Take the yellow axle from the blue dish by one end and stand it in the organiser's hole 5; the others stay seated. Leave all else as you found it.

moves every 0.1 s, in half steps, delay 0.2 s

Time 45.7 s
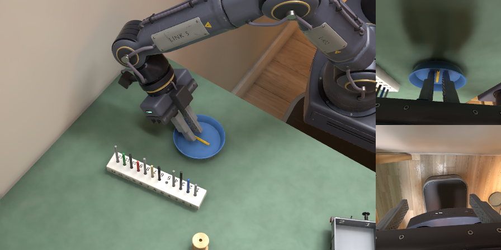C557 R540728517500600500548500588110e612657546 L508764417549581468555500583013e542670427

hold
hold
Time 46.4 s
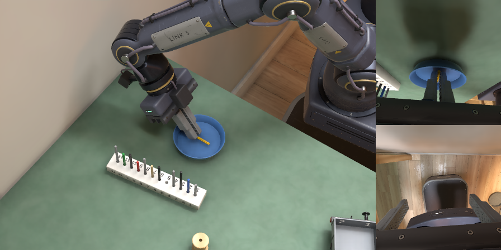C557 R540728517500600500548500588110e612657546 L508763417549581468555500583004e542670427

L503476501
L503490501
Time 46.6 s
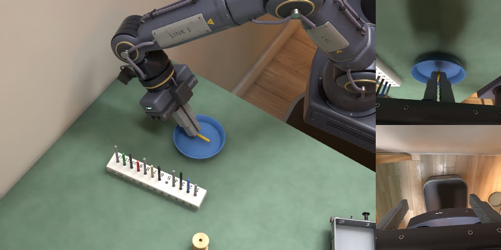C557 R540728517500600500548500588110e612657546 L508760417549581468555500583004e544669427

hold
hold
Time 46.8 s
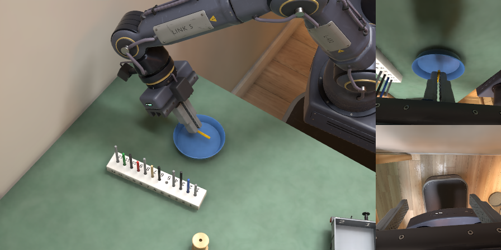C557 R540728517500600500548500588110e612657546 L508758417549581468555500583004e545668427

L502494499497494508500
L501490497496488517500
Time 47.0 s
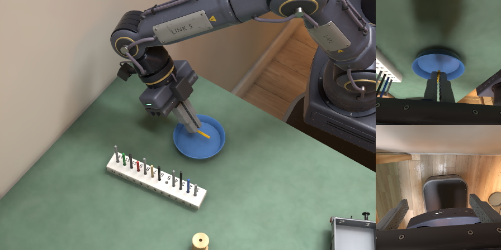C557 R540728517500600500548500588110e612657546 L508758417549581468555500583004e545668427

L502484495495482524500
L501482493492478527500
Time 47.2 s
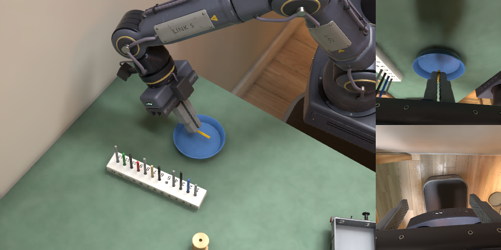C557 R540728517500600500548500588110e612657546 L508757417547582468553503585004e546667427

L499482492491478530500
L499482492491478530500
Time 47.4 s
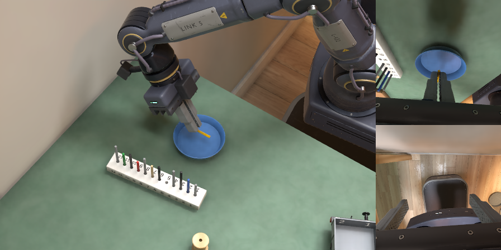C557 R540728517500600500548500588110e612657546 L508756416542586469546509588004e549665426

L500484489493476529500
L500486489493476529500
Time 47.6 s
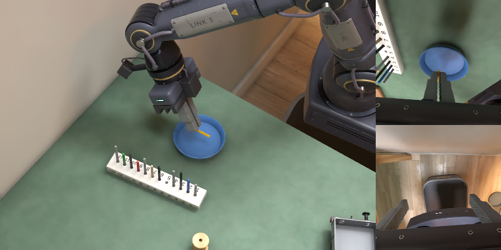C557 R540728517500600500548500588110e612657546 L508754415535589470537517591004e554663425

L497486488491478530500
L497486488491478530500
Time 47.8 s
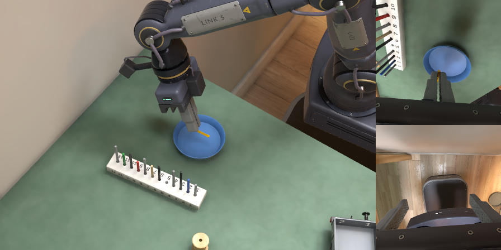C557 R540728517500600500548500588110e612657546 L508753414528591470527523594004e558661424

L497488488492478527500
L496490486493476529500
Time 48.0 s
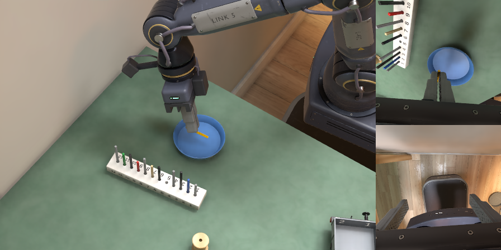C557 R540728517500600500548500588110e612657546 L507751413520593469516528595004e563660423

L496490484491476530500
L496490486491478530500
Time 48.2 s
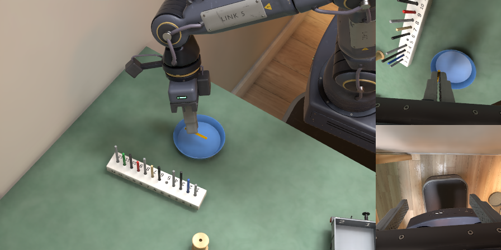C557 R540728517500600500548500588110e612657546 L506750411513594468505532595004e567659422

L494492485491478530500
L494492485493478529500
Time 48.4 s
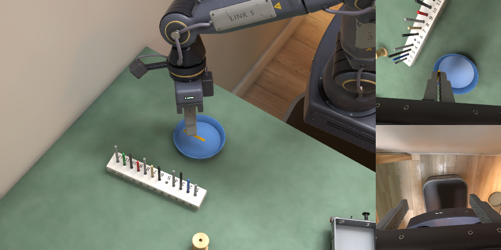C557 R540728517500600500548500588110e612657546 L506750409506594465493535593004e570658422

L494494485493478529500
L495494483491478530500
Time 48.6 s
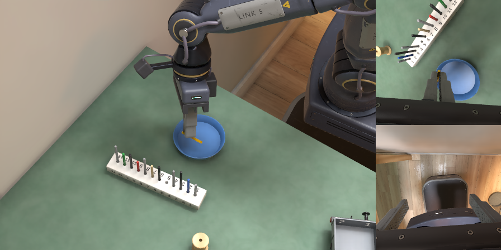C557 R540728517500600500548500588110e612657546 L505749408499593463481536591004e574657421

L493496483491478530500
L493496483491478530500
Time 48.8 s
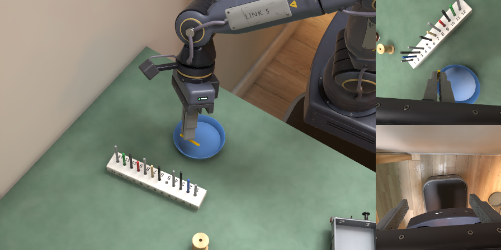C557 R540728517500600500548500588110e612657546 L504749406492591460470536588004e576657420

L493498483493478529500
L493498483493476529500
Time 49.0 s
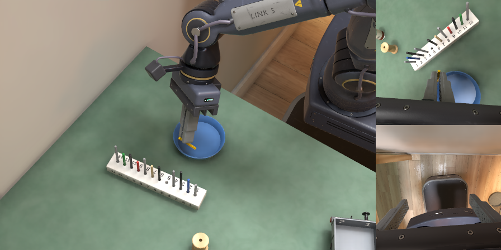C557 R540728517500600500548500588110e612657546 L503748404485588456458535584004e578657420

L492498482491476530500
L492500482491478530500
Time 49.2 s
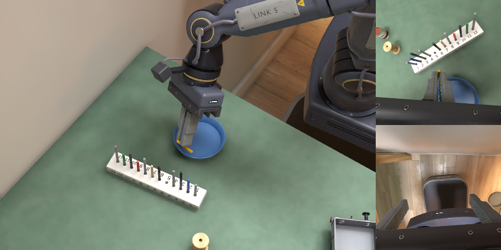C557 R540728517500600500548500588110e612657546 L502748402480585452448532579004e579657420

L492500482491478530500
L493502483493478529500
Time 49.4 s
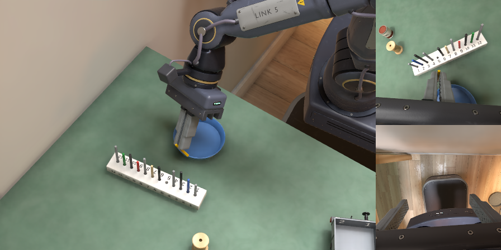C557 R540728517500600500548500588110e612657546 L501748400475581447438529573004e579657420

L493502483493476529500
L492504482491476530500
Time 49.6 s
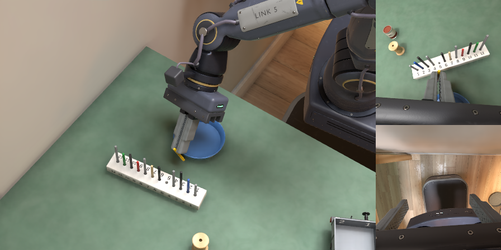C557 R540728517500600500548500588110e612657546 L500749398471577443430524567004e579657420

L490504482491476530500
L492504486493478529500
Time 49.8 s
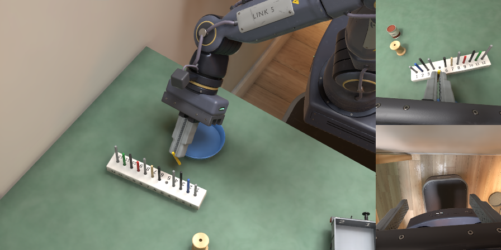C557 R540728517500600500548500588110e612657546 L499749396469572438422517560004e577657420

L495502487494482527500
L495502489493486520500
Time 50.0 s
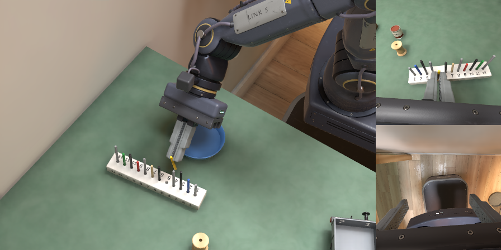C557 R540728517500600500548500588110e612657546 L497750394467566433415510552004e573657421

L497502493495490513500
L498502496497494508500
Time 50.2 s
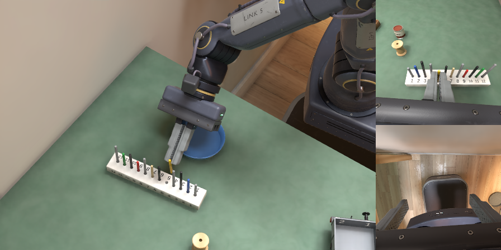C557 R540728517500600500548500588110e612657546 L497750393465562429412504547004e571658421

L502498499500496504500
hold
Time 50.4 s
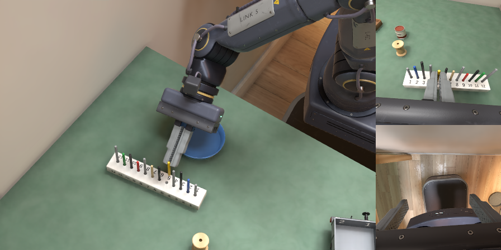C557 R540728517500600500548500588110e612657546 L496751392465559427410501544004e568658422

L503498501
hold
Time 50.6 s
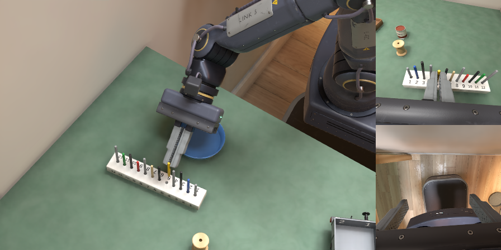C557 R540728517500600500548500588110e612657546 L496751392465559427409500543004e567658422

L502500499
L499502494499500498500
L497508488499502498500
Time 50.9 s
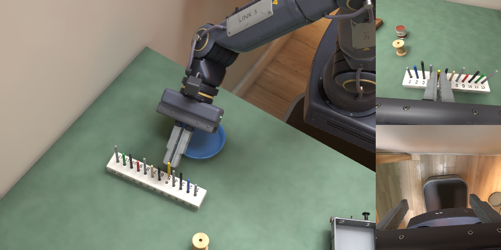C557 R540728517500600500548500588110e612657546 L496751392465559427409500543004e567658422

L497508488
L499506492
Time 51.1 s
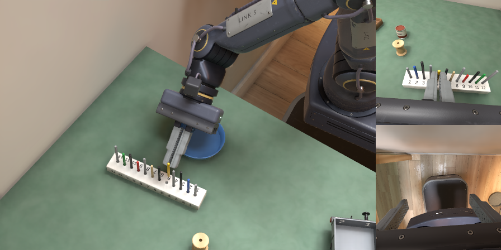C557 R540728517500600500548500588110e612657546 L496751392466559427410500543004e567659422

L501502497
L501502502
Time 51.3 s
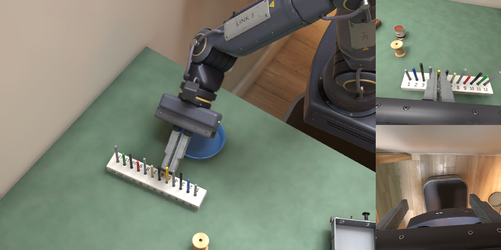C557 R540728517500600500548500588110e612657546 L495753390465559427410501543004e566659422

L501504502
L503506501
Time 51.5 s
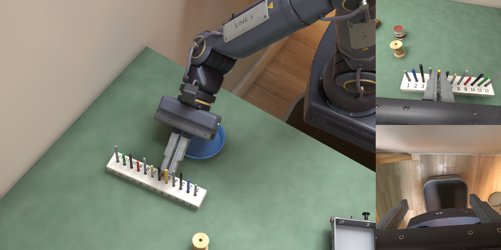C557 R540728517500600500548500588110e612657546 L495753390465559427410501543004e565659422

hold
hold
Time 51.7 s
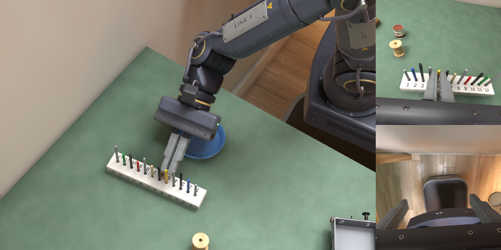C557 R540728517500600500548500588110e612657546 L495754390465559427410501543004e565659423

hold
hold
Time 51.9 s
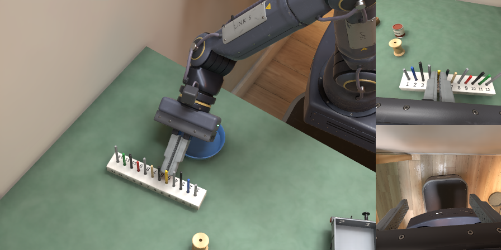C557 R540728517500600500548500588110e612657546 L495754390465559427410501543004e564659423

L503504501
L503512501
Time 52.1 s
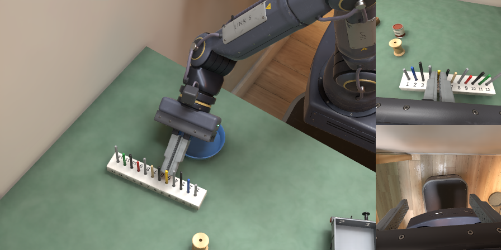C557 R540728517500600500548500588110e612657546 L495754390465559427410501543004e564659423

L502514499
L502510499
